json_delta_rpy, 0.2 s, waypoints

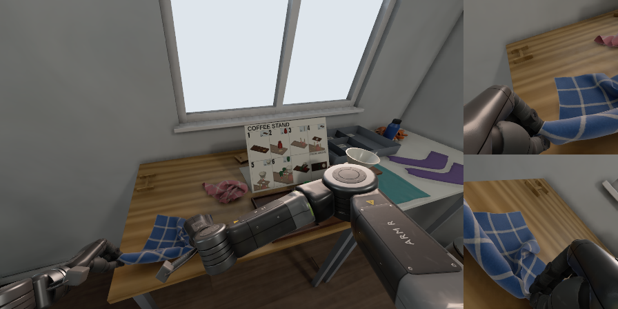R 432 48 833, 17 2 -99, 90 40 17, 0, tips 14 40 124, 20 51 126, 4 50 125, -13 49 122, -28 50 110. L 402 253 835, 18 -40 -90, -98 -15 -13, 0, tips 13 -44 124, 22 -50 125, 3 -49 125, -12 -47 122, -28 -49 109. Base. Camera 125 -11 1352, 82 -13 -55, -14 -99 1

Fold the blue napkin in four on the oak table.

{"right": {"position": {"x": 0.0, "y": 0.0, "z": -0.1}, "grip": 0.19, "thumb": {"thumb_x": 1.6, "thumb_y": -13.5, "thumb_z": 0.4}, "index": {"index_x": 1.2, "index_y": 16.1, "index_z": 0.0}, "middle": {"middle_x": 0.0, "middle_y": 14.8, "middle_z": 0.4}, "ring": {"ring_x": -0.6, "ring_y": 20.0, "ring_z": 0.1}, "little": {"little_x": -0.7, "little_y": 22.0, "little_z": 0.6}}, "left": {"position": {"x": 0.1, "y": -0.2, "z": 0.2}, "thumb": {"thumb_x": 6.1, "thumb_y": -27.3, "thumb_z": -13.9}, "index": {"index_x": -2.2, "index_y": 17.8, "index_z": -8.7}, "middle": {"middle_x": 1.6, "middle_y": 7.8, "middle_z": -4.1}, "ring": {"ring_x": 0.0, "ring_y": -0.3, "ring_z": 0.0}, "little": {"little_x": 0.1, "little_y": -0.2, "little_z": 0.0}}}
